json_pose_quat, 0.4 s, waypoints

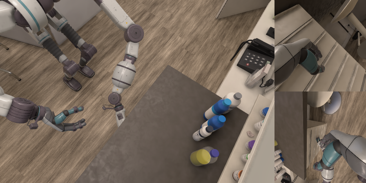R 665 -411 898, 51 84 -19, 17 -32 -93, 84, tips 21 6 153, 30 110 154, 6 110 154. L 834 -263 490, 55 -13 -82, -64 57 -52, 33, tips 21 -29 153, 30 -86 155, 7 -79 153. Camera 1000 -509 1773, -20 38 -90, 81 58 6
{"right": {"position": [0.665, -0.411, 0.898], "rotation": [0.576, -0.767, 0.088, -0.268], "gripper": 0.084, "thumb": [0.021, 0.006, 0.153], "index": [0.030, 0.110, 0.154], "middle": [0.006, 0.110, 0.154]}, "left": {"position": [0.834, -0.263, 0.490], "rotation": [0.230, -0.424, 0.855, -0.190], "gripper": 0.033, "thumb": [0.021, -0.029, 0.153], "index": [0.030, -0.086, 0.155], "middle": [0.007, -0.079, 0.153]}}

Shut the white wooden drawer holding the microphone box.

{"right": {"position": [0.666, -0.411, 0.897], "rotation": [0.576, -0.767, 0.088, -0.267], "gripper": 0.085}, "left": {"position": [0.832, -0.259, 0.489], "rotation": [0.214, -0.434, 0.858, -0.172], "gripper": 0.051, "thumb": [0.021, -0.023, 0.153], "index": [0.030, -0.092, 0.155], "middle": [0.003, -0.105, 0.155]}}
